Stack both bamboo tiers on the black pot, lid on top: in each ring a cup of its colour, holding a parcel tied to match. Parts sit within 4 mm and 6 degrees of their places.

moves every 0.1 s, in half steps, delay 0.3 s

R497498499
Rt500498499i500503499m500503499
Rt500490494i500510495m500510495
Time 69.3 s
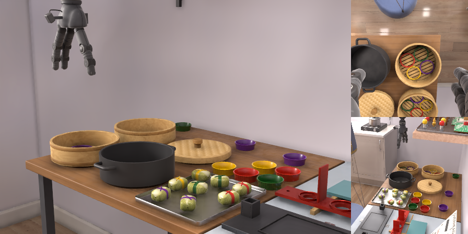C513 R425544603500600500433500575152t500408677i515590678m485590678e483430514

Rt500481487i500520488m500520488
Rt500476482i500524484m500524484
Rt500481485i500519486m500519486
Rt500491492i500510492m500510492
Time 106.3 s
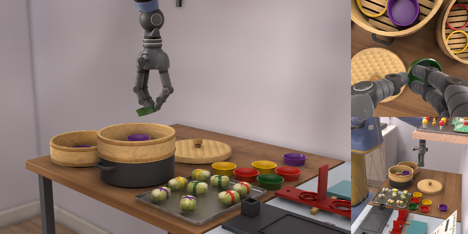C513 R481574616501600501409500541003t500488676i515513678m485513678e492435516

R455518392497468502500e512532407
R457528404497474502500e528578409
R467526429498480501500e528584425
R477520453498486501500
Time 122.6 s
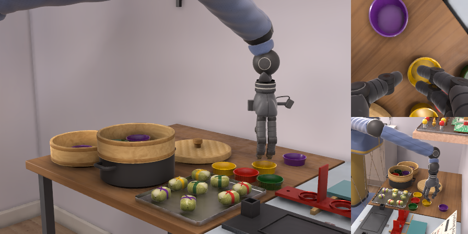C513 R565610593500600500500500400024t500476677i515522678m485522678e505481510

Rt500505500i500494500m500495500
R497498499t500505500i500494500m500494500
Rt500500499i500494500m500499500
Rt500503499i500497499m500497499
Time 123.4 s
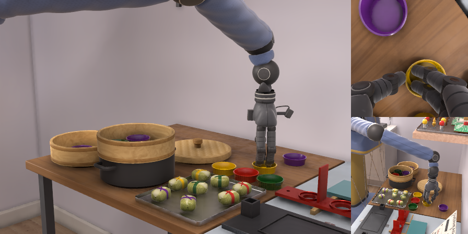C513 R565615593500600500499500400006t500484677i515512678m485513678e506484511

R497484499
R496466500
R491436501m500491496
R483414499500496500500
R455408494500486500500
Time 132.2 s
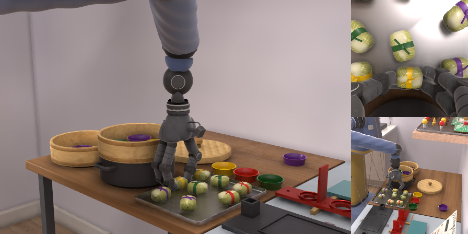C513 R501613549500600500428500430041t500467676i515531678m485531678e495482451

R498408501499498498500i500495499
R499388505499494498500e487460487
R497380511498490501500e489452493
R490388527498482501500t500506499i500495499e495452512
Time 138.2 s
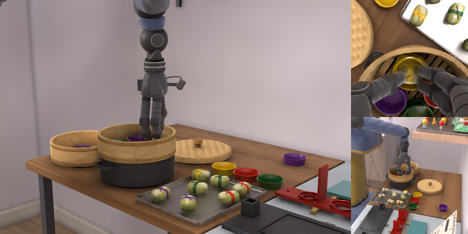C513 R486589577500600500476500403021t500481676i515524678m485525678e499461478

hold
Rt500501500i500499500m500498499
Rt500494500i500504500m500502499
Rt500487501i500508501m500506500
Rt500486500i500509500m500508500
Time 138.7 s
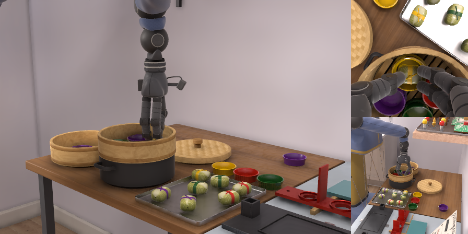C513 R486589576500600500476500403020t500481676i515523678m485525678e499461477

R498498501t500490500
hold
hold
hold
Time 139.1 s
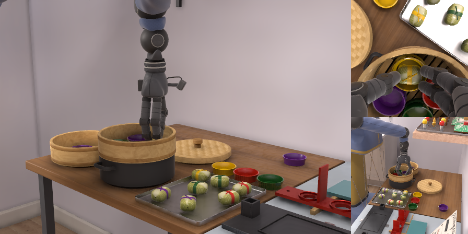C513 R486589576500600500476500403041t500467676i515531678m485531678e499462477

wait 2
R497484499
R497470499
R501452495500502500500
R510442485500506500500
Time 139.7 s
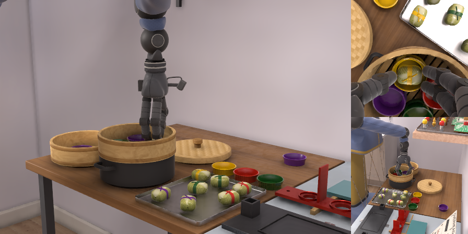C513 R486589576500600500476500403044t500466676i515532678m485532678e499461477

R530450464500514500500
R549470441499524503500t500496500i500505500m500505500e481504430
R565492425498532501500t500495500e481516421
R570510419500536500500e481534416
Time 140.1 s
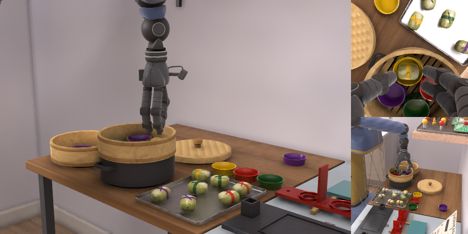C513 R488579573501600501473501404044t500466676i515532678m485532678e496458469

R570528419500536500500e482542422
R569540420497538499500e485542435
R565548425499538498500e485546444
R563554426499540498500e486544448
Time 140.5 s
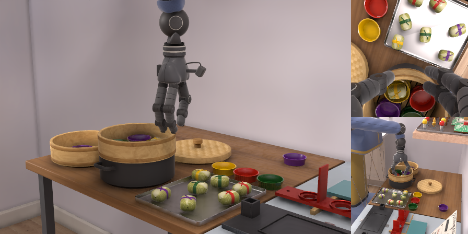C513 R503579557499600501450501414053t500461676i515537678m485537678e492464451

R563556426499540498500e487542459
R560558429499538498500e489540465
R552550439499532498500
R542540449498526497500
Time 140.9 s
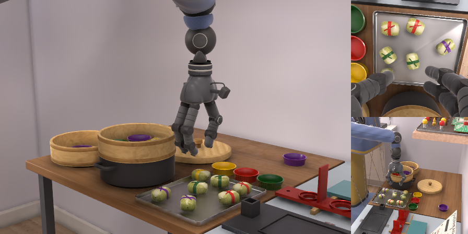C513 R520592537499600500424499435054t500461676i515537678m485537678e488473440

R527524468498518497500
R515514482501510497500
R507504491501506497500
hold
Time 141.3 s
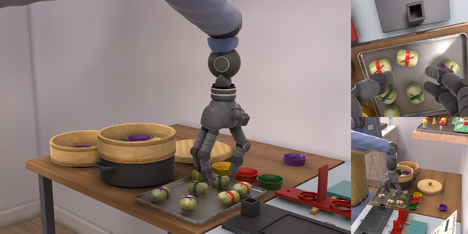C513 R530602526499600500412499452054t500461676i515537678m485537678e486478435

R497496502
hold
R498498501500498500500
R500506500
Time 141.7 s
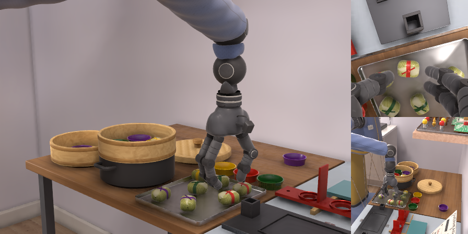C513 R531603524500600500411500455054t500461676i515537678m485537678e486479433

R501516502500498500500
R501528502
R502534499t500504500i500496500m500496500e508528509
R500530500i500495500m500495500e506526506
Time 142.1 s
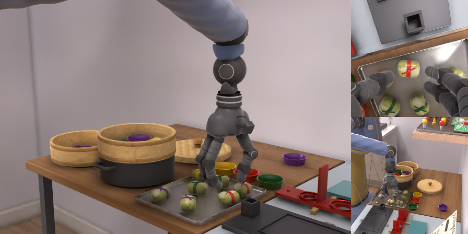C513 R531605525500600500411500454054t500461676i515537678m485537678e486480434

R497520499t500505500m500495500e503516501
R496508500t500505500i500495500m500495500e502508503
R497502499t500505500i500496500m500495500e501506502
Rt500499500i500501500m500499500
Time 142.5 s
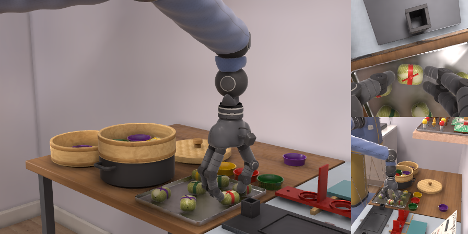C513 R532612525500600500412500453046t500465676i515533678m485533678e488484435

Rt500502499i500498499m500499499
Rt500506499i500496499m500497499
Rt500507498m500496499
R497494502i500496499m500496499
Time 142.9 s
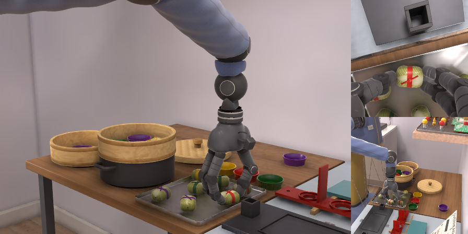C513 R532613525500600500412500453044t500466676i515532678m485531678e488484435

R496484500t500506499i500495499m500495499
R496466500t500505499
R495440503
R489418509500502500500t500505499
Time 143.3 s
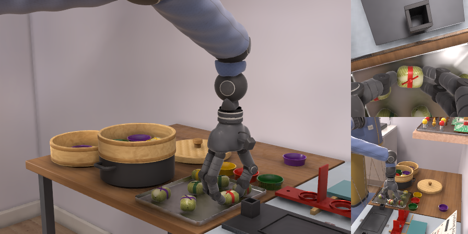C513 R532611524500600500412500453040t500468676i515531678m485530678e487484435

R465410523498508501500
R442414539498516501500e501468509
R427426553498522501500
R415434560498526501500
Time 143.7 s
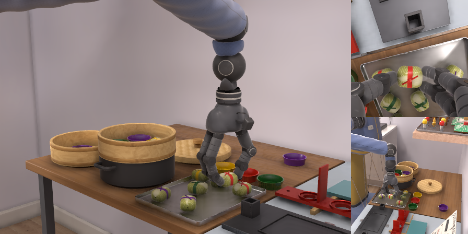C513 R528596527500600500410500456039t500469676i515530677m485529678e485481432

R408442561498528501500
R407448562501528502500e514472538
R403454564501528502500e515466540
R400460566501530502500e516462551
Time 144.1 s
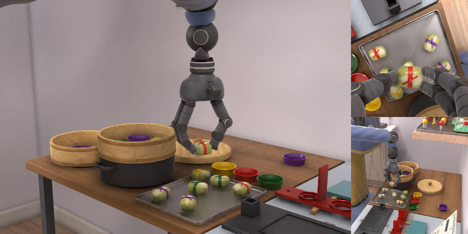C513 R509581541501600500403501476038t500469676i515530677m485529677e487474437

R396476564499532503500e517452564
R396492559499532503500e518458566
R407508551501528502500e518480557
R422522537501524502500e518500550
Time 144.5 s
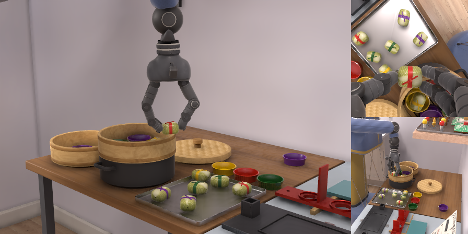C513 R487574555501600499400501499038t500469676i515530677m485529677e491464449

R444522524501518502500e514510536
R466514513501512502500e507508517
R481506507
hold
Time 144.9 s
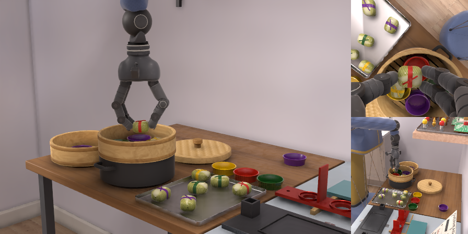C513 R474578561501600499401501515038t500469676i515530677m485529677e495461462

R497496502501500502500
hold
R498500501
R497514502
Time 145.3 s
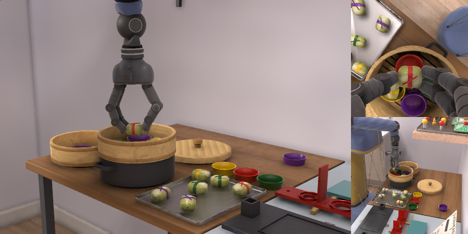C513 R472579562500600500401500517038t500469676i515530677m485529677e495461463

R497528502
R497536502
R497538502t500505499i500496500m500496500
R497530502
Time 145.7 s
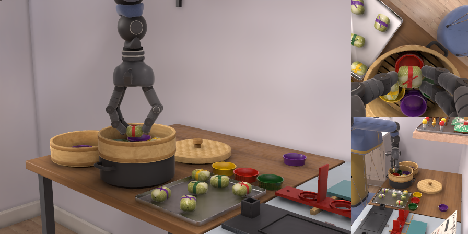C513 R472583563500600500401500517038t500469676i515530677m485529677e496463464

R497518499t500504499m500497499
R497506499t500501499i500499499m500499499
Rt500499500i500501499m500501499
Rt500498500i500503500m500503500
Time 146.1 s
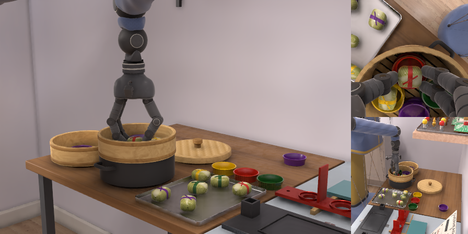C513 R472589563500600500401500517037t500470676i515529678m485528678e498467466

Rt500497500i500504500m500504500
Rt500495500i500505500m500505500
Ri500504500m500505500
Rt500497500
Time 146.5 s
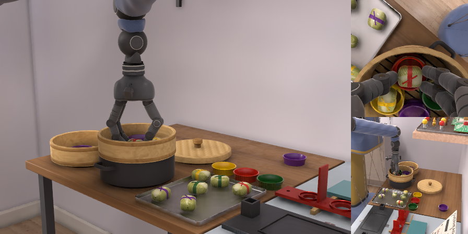C513 R472590563500600500401500517043t500466676i515533678m485532677e498467465

hold
Rm500501501
Rt500499501
Ri500501500
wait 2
R497486499e496492493
R497470499
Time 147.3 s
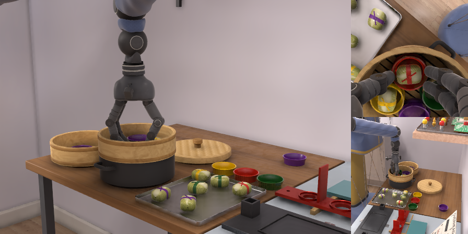C513 R472590563500600500401500517052t500462677i515536678m485536678e498467465

R502452496
R514442489500502500500
R541448471500504500500
R567462456500508500500t500499500i500501501m500501500e473504427
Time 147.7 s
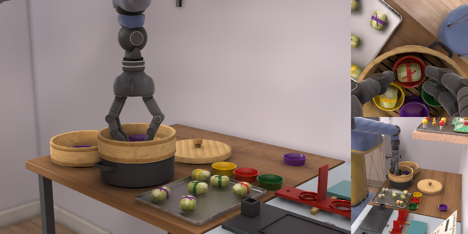C513 R473582562500600500401500517052t500462677i515536678m485536678e496464463

R583480444498510501500e474514425
R590494440498512501500e475524431
R589516447499514498500e482530446
R583540455499516498500e490534464
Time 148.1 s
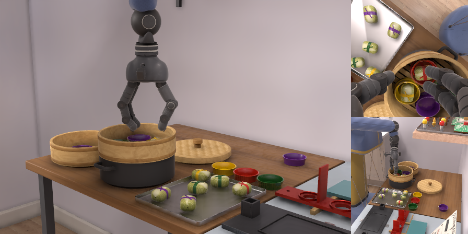C513 R486576553499600500402499522053t500461677i515537678m485537678e491464449

R570566470499518498500
R557586482498520497500
R542588492498518497500
R530576499501514497500e512530516
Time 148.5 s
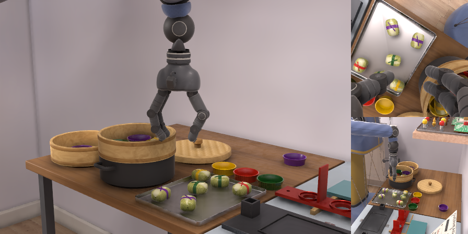C513 R505585543498600500406498534054t500461677i515537678m485537678e488471441

R518552499501510497500e507516508
R509530499501506497500
R501512502
hold
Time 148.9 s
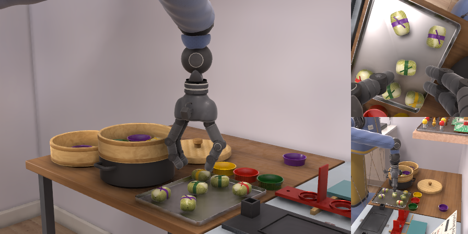C513 R513602541499600499411499545054t500461677i515537679m485537678e491476444

hold
hold
R500506500
R501518497501502497500
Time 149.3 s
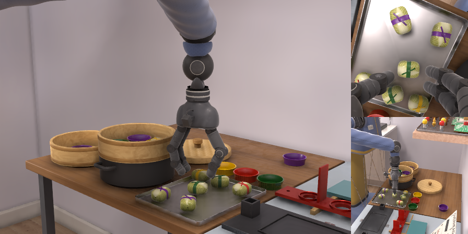C513 R513603542499600500411500545054t500461677i515537679m485537678e491477444

R501530497
R499534498t500505500i500495500m500495500
R498528501t500506500i500494500
R497520502t500506500i500494500m500494500e503520501
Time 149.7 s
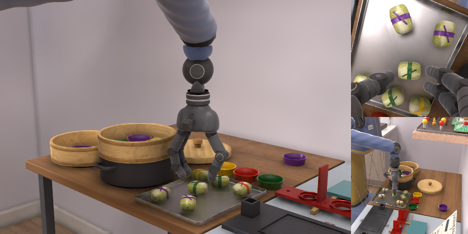C513 R514608541500600500411500546054t500461677i515537679m485537678e492479444

R498508501t500506500i500494500m500494500e501524497
R497502499t500501500i500499500m500494500e500522496
Rt500502499i500498499m500499499e499512494
Rt500505498i500495498m500497498
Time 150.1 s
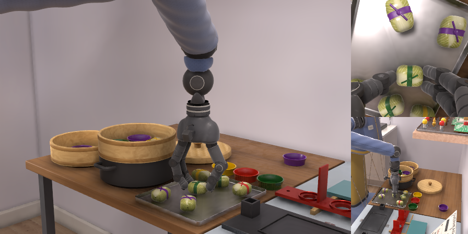C513 R514613541500600500411500546042t500467677i515532679m485531679e492483445

Rt500508498i500494499m500496499
Ri500494499
R497496499
R497484499m500496499
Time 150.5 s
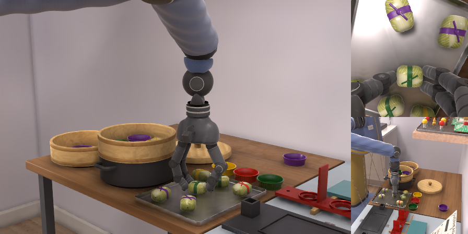C513 R514613541501600500411500546040t500468676i515531678m485530678e492484444

R496466500
R494436501
R493410504500502500500
R481396511500512500500e491466493
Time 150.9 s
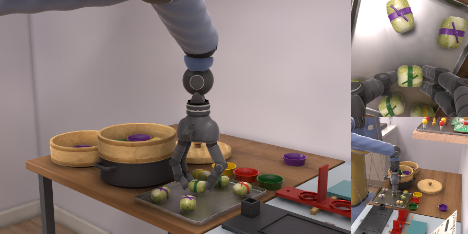C513 R514608541500600500411500546038t500469676i515530678m485529678e492483443

R462392522498524501500e496460500
R440400533498540501500t500506498i500494498m500496499e501464513
R424414545498552501500e507468524
R415436553498556501500e514470538
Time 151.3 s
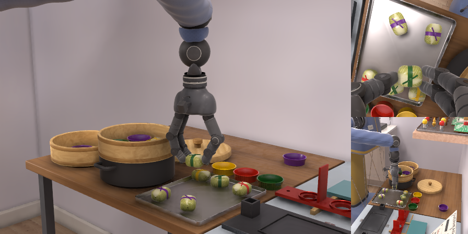C513 R510589544501600501416500554037t500470676i515530678m485529678e489476441

R410456556499560503500e515468549
R406474558501560502500e513452557
R407490560501558502500e515452568
R406502561501558502500e520472577
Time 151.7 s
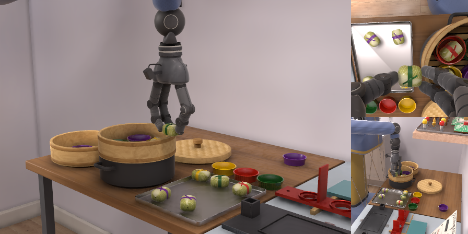C513 R492575554501600500445501584036t500470676i515529677m485528677e492468449

R404514562501560502500e523486582
R409518559501556502500e520486588
R421518551501548502500e511470582
R437514539502536503500e504476562
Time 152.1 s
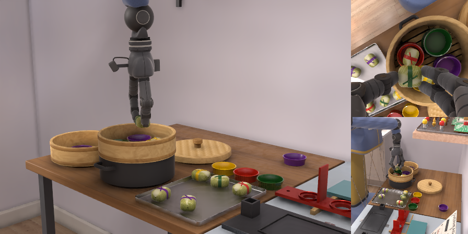C513 R472575567501600500487500599035t500470676i515529677m485528677e496460468

R457508526501524502500e505492536
R475504513501514502500
hold
hold
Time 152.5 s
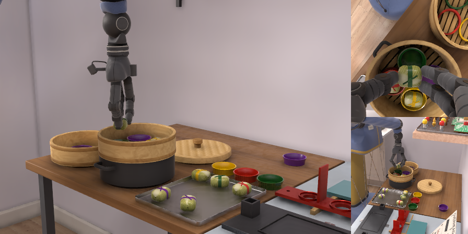C513 R459579576501600499517500599035t500470676i515529677m485528677e498454484

hold
hold
R497512502
R496528500
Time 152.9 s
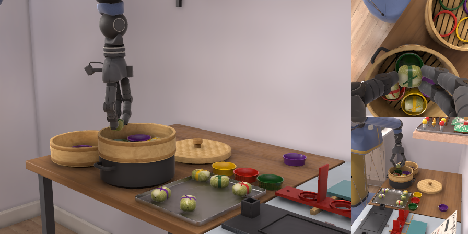C513 R458579576500600500518500598035t500470676i515529677m485528677e498454485

R497536499
R498538501502500499500
R496530500
R496518500t500504500i500497500
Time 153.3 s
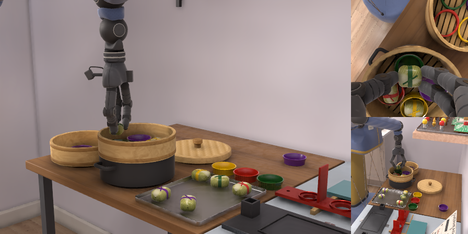C513 R458586576500600500518500598035t500471676i515529677m485528677e500458486

R496506500t500501500i500499500m500499500
Rt500499500i500501500m500501500
Rt500498500i500502500m500502500
Rt500497500i500503500m500504500
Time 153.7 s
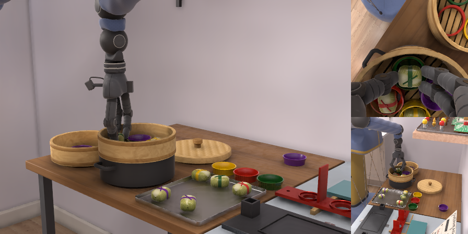C513 R458590576500600500518500598036t500470676i515529678m485528677e501462487

Rt500496500i500504500m500505500
R498498501t500495500i500504500m500506500
Ri500503500
Ri500502500
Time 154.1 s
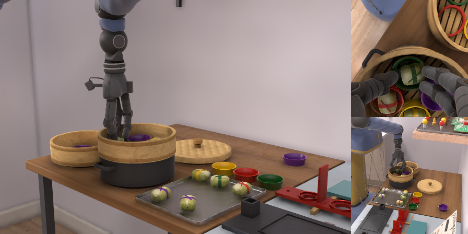C513 R458590576500600500518500598043t500467676i515532678m485531678e501462487

Rt500499500
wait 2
R497496499e498496497
R498494501498498501500t500504500i500496500m500497500
R498494504498496501500t500505500m500496500
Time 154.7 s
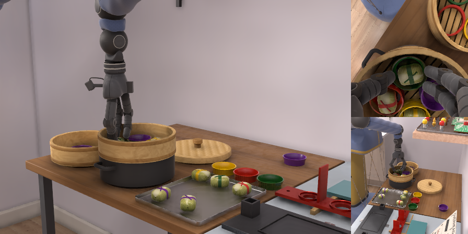C513 R458590576500600500518500598050t500463676i515535678m485535678e501462487

R497496507500494500500i500495500
R496498505500494500500t500500501i500501500m500501500
Rt500503500i500498500m500499500
Rt500502500m500498500
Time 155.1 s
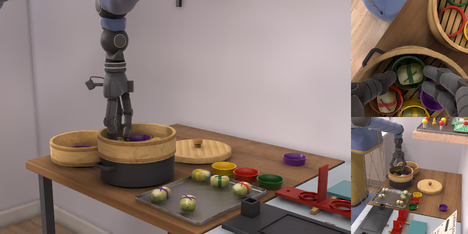C513 R458589577500600500516500599043t500467676i515532678m485533678e501461488

Rt500503499i500498500m500499500
Rt500503499i500498500m500498500
Rt500505500i500496500m500496500
Ri500496500
Rt500504500i500496500m500496500
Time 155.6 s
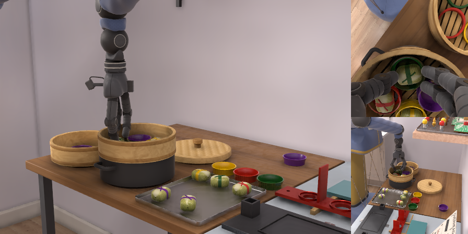C513 R458589577500600500514500599037t500471676i515529678m485531677e501461489

Rt500505500i500496500m500496500
Rt500505500i500496500
Rt500505500i500496500m500496500
Rt500505500i500496501
